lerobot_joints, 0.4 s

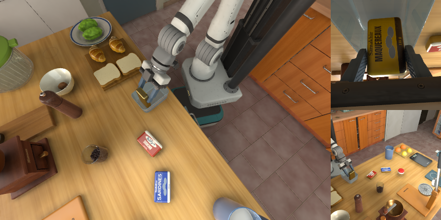R joints -32 -12 134 -4 20 6, 427 220 78, 55 31 -78, -49 87 0, 57. Torso joints 322. Camera 391 492 551, -6 -37 -93, -98 20 -1
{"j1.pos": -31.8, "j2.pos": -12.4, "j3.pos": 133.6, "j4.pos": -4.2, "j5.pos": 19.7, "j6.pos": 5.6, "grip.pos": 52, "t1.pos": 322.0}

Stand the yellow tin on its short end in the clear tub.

{"j1.pos": -31.7, "j2.pos": -12.1, "j3.pos": 133.9, "j4.pos": -4.3, "j5.pos": 19.3, "j6.pos": 5.6, "grip.pos": 43, "t1.pos": 322.0}
